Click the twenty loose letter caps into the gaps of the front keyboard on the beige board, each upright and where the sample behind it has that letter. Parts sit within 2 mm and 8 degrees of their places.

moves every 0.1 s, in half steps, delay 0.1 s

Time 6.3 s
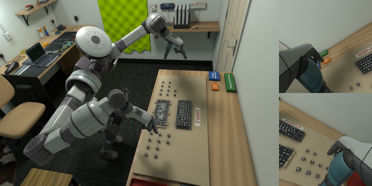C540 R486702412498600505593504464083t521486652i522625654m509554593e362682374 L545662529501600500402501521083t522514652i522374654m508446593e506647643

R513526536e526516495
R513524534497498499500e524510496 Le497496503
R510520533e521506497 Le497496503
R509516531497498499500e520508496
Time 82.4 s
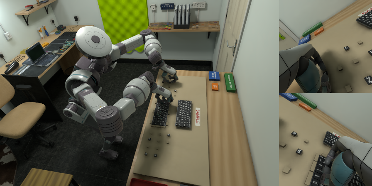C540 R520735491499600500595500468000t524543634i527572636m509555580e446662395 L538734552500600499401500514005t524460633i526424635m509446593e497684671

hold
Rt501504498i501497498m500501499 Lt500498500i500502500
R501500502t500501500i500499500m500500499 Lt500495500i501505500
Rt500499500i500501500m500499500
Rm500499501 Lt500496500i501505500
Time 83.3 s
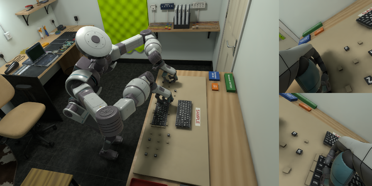C540 R519735491499600500595501468003t524541634i527574636m509555580e446662395 L538734552500600499401500514000t524457633i527428636m509446591e497684671

R482486499501500508500i499503500m500500503 Lt501495498i501504498m500500496
R472494501503500512500i499501500m500500507 Lm500500496
R478498501m500500507 Lm500500496
R491498500502500504500m500500508 Lm500500496
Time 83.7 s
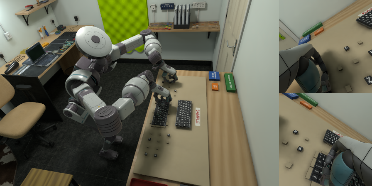C540 R515733491493600501595507468005t524540634i526576636m509555586e445661394 L538734552500600499401500514000t524457633i528428636m509446586e497684671

Rm500500506
Rm500500505 Lm500500496
hold
R500506500e502494504
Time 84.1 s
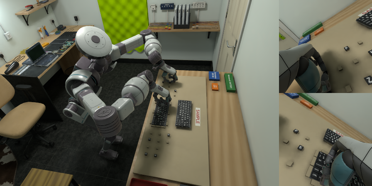C540 R515733491493600501595507468005t524540634i526576636m509554592e444661394 L538734552500600499401500514000t524457633i528428636m509446582e497684671

R500516500 Lm500499498
R500522500
R500524500
R500522500 Lm500499499
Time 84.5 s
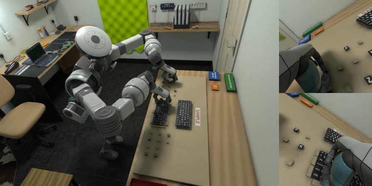C540 R515735491493600501595507468004t524540634i527575634m509554592e445661394 L538734552500600499401500514000t524457633i528428636m509445580e497684671

hold
R497510499 L501496497
R497496499i499502503 L500486496
R499478487i499502503 L497476484
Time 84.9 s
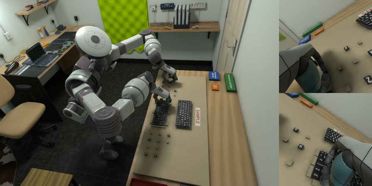C540 R515735491494600502595507468004t524540634i527575634m509554592e445662394 L538733551500600499401500514000t524457633i528428636m509445579e497684671

R501460467500500500500i499502503e464482483 L490472467
R501458438499500498500i500501500 L480478445e537482449
R503474411498500496500i500500499 L473488429e545484434
R506492395 L473496418e549488424
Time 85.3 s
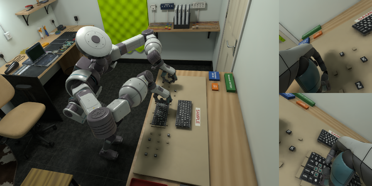C540 R516728480495600501595505468005t524540634i526577636m509554592e434660388 L535728542500600499401500514000t524457633i528428636m509445579e503681662

R507502388499500498500i500499499 L472504416e550496415
R508502389 L473502418502502499500e546494412
R506500390498500496500 L472500421e542492412
R504498391 L471498419e539496411
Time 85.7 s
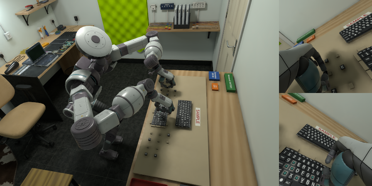C540 R517728461495600501595505469005t524540634i526576635m509555592e420664381 L530728527500600499401501514000t524457633i528428636m509445579e510680649

R504500389498502496500 L471500419e536498412
R505500388498502496500 L473502418e531496408
R506500390 L473500418e528494409
R503504398498500496500 L473500418e524494411
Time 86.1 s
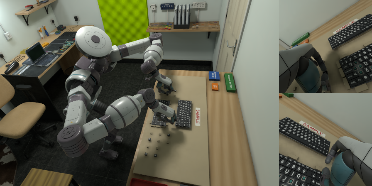C540 R518728439497600500595502468005t524540634i526576635m509555592e404669376 L524728511500600500401501514000t524457633i528428636m509445579e518679631

R504510411 L471500419500502500500e520496411
R503518433 L472504423e515500410
R503526462499500498500 L475510428e512504418
R501526482 L481514443e508506433
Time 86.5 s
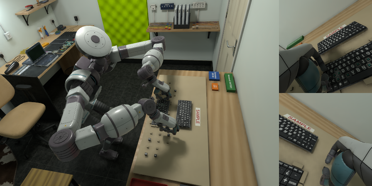C540 R519731422499600500595501468005t524540634i526576635m509555592e394674374 L518729495500600500401500515000t524457633i528428636m509445579e522678613

R500520496 L488520464e505510461
R500512500 L493520484
R501506502 L498516495
R500506500 L500512500
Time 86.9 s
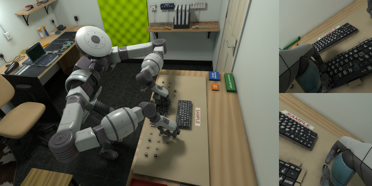C540 R519734421499600500595501468005t524540634i526576635m509554592e392675373 L516732488500600500401500515000t524457633i528428636m509445579e523680603

L500506500
R500502500
hold
hold
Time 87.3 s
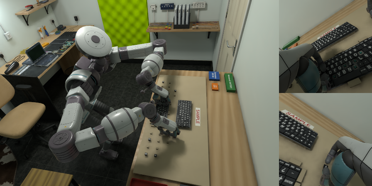C540 R519735421499600499595500468005t524540634i526576635m509554592e392676373 L516733488500600500401500515001t524457633i528428636m509445579e523681603

Rt500504500i500497500 Lt500498499i500502499
R500500500500502500500t500505499i501495500 Lt500501500i500501500
Li500499500
Rt500504500i501495500 Lt500501500
Rt500500499i500499499 Lt500501500i500498500
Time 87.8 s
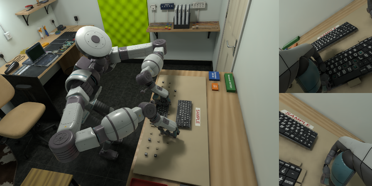C540 R519735421499600499594500467000t524543633i527573636m509555592e392675373 L516733488500600500401500515001t524458634i528428636m509445579e523681603

Rt500502498i500497498m500500498 L500498500501500502500t500502500i499496500m500501506
Rt500503497i500496497m500499496 L498492501m500502509
L495488502500500504500m500502509
Rt501504498i501496498m500500496 L484488507500500509500m500500507
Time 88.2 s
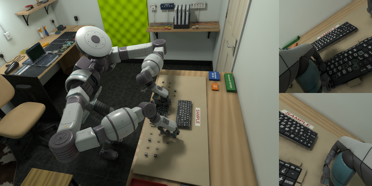C540 R519735421499600499595500467000t524543633i527572635m509554591e392675373 L516733488500600500401500515004t524459633i527425636m509446584e523681603

Rm500500496 L474494511501500513500m500499505
Rm500500496 L480498509
hold
Rm500500496 Lm500500501
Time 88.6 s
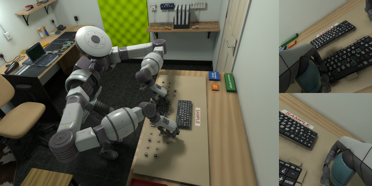C540 R519735421499600499595500467000t524543633i527572635m509554585e392675373 L512731490494600500401494515005t524460634i527424636m509446592e523681604

L500500500
Rm500500496
L500504500
Rm500501498 L501514502
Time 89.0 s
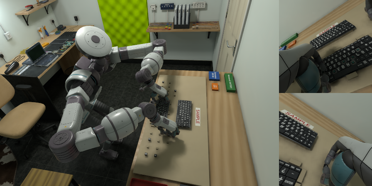C540 R519735421499600499595500467000t524543633i527572635m509554581e392675373 L512731490493600500401494515005t524460634i527424636m509446593e523681604

L499522503e500506504
L498524501
L498520501
hold
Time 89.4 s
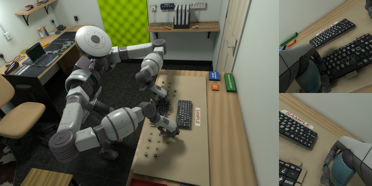C540 R519735421499600499595500467000t524543633i527572635m509555579e393675373 L512734490494600500401494515005t524460634i527424634m509446593e523682605

L498512501
L498502501i499499503
R501494502 L500488509t500499500
R500480504 L503472521
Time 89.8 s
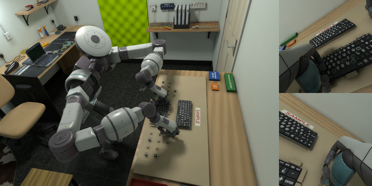C540 R519735421499600499595500467000t524543633i527572635m509555579e392675373 L512734490494600500401494515005t524460633i527424635m509446593e523682605

R498468521 L509466540500500500500
R497464543 L511476559501500497500e492480562
R498472569 L514488572i500500499
R498486590 L516496576499500498500
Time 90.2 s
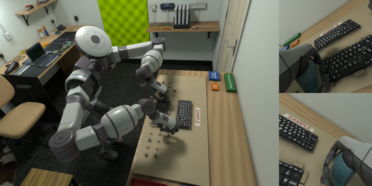C540 R519729426500600500595500467000t524543633i527572635m509555579e396673374 L513729499495600500401495515004t524459633i526423636m509446593e521679616

R496498605e559478511 L516500576499498498500
R495500607500498500500e566474517 L514502577
R495498607e572474521 L514500577
R495500607e578474524 L514500577499500498500
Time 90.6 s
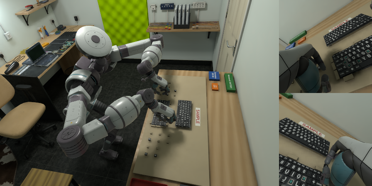C540 R518728444500600499595500468000t524543633i527572635m509555579e405670376 L516728513496600500401496514004t524459633i526423635m509446593e518680629

R495502607e583472529 L516500576
R495500607e584472533 L516500576501500497500
R497500606e589474537 L516498576
R495500607e592472545 L514500577
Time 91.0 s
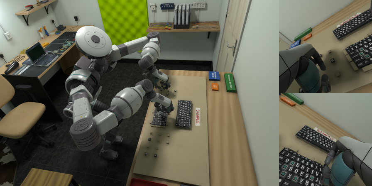C540 R517728468500600499595500468000t524543633i527572635m509555579e426663384 L520728530498600500401498515004t524459633i526423635m509446593e510681650

R496504600e588476546 L516500576499500498500
R495510588e579484546 L514500577
R496518565e562496536 L514504572499498498500
R497524538e537502521 L514510566
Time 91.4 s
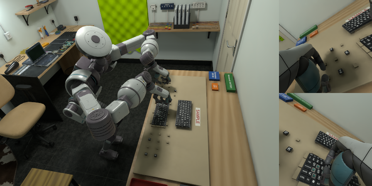C540 R516729485500600499595500468000t524543633i527572635m509555579e439660391 L522728543499600499401499515004t524459633i526423635m509446593e502681663

R501524517 L509518551501500497500
R501520506 L505522531
R501512502 L502520514
R500510500 L502516505
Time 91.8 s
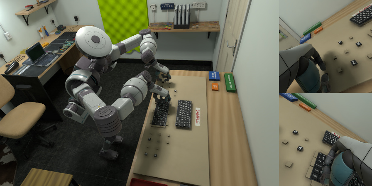C540 R516733491500600499595500468000t524543633i527572635m509555579e445661394 L524731554500600500401500514004t524459633i526423635m509446593e494684674

L501512502
hold
hold
hold
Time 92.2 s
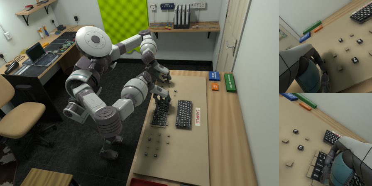C540 R516735491500600499595500468000t524543633i527572635m509555579e445662394 L525734555500600500401500514004t524459633i526423635m509446593e493685675

R499502498
R498502496
R498502496
hold
